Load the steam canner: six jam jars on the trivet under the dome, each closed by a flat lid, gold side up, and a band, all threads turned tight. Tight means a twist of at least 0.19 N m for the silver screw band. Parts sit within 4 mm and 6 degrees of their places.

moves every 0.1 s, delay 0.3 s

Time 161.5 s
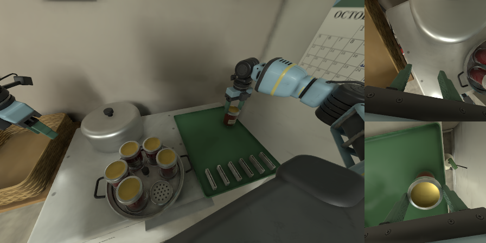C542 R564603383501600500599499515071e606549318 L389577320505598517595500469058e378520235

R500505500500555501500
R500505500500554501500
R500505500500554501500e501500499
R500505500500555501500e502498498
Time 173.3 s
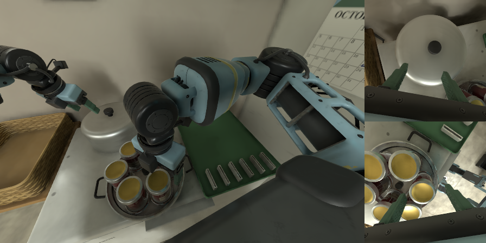C542 R492585295500600499586499449084e561531330 L410577354506590543599500486074e393523255

R550492524e561503484
R551493524e558505479
R551493525
R550493524
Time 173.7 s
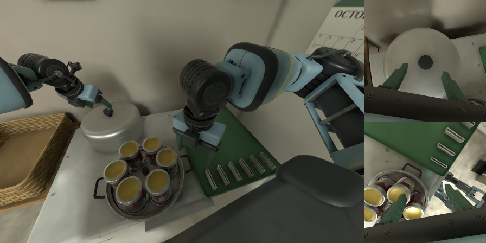C542 R514581306500600499586500449084e589532325 L413579360505588548599501489074e397525259

R547493522501500499500
R535495517
R522497511
R510498506
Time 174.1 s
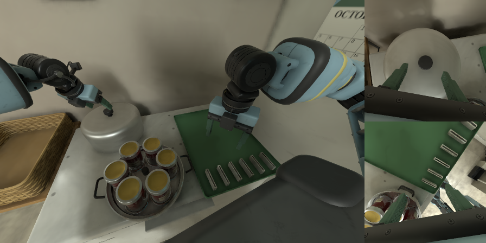C542 R536578317500600499586500449084e612536313 L413579360505588548599501489074e396525258

R503499502
L500500500
hold
L501501501
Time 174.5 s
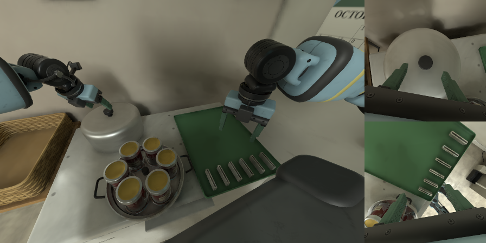C542 R542577320501600500586499449084e617537310 L413579360505588548599501489074e396525258

L501509505
L501518509
L502522511500500499500
L502522511
L502519510
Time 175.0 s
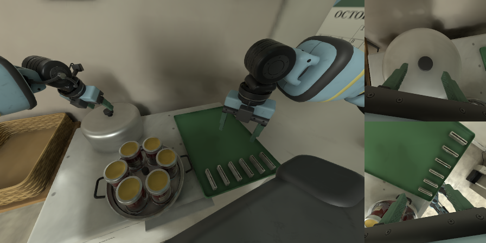C542 R542577320501600500586499449084e617537310 L414583362505588548599500489074e398527261

L501514508
L500507504
L499503501
hold
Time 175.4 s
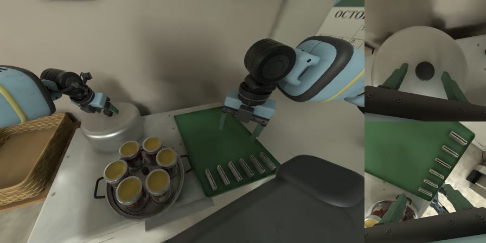C542 R542577320501600500586499449084e617537310 L414591366506588548599500489074e402533264

hold
L500500500500500500460
L500500500500500500460
L500500500500500500460
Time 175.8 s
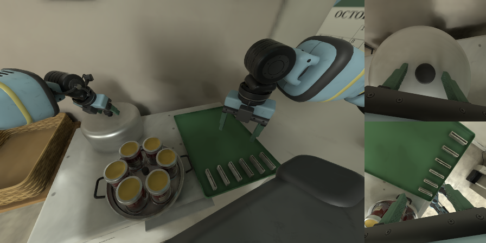C542 R542577320501600500586499449084e617537310 L414592367506588548599500489074e402534265

L500500500500500500460
L500500500500500500460
hold
hold
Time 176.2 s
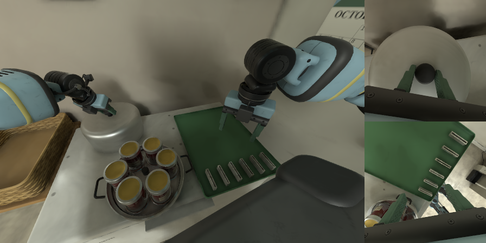C542 R542577320501600500586499449084e617537310 L414592367506588548599500489039e402534265

hold
L502490498
L505480495
L509464490
L512454484
L514450482
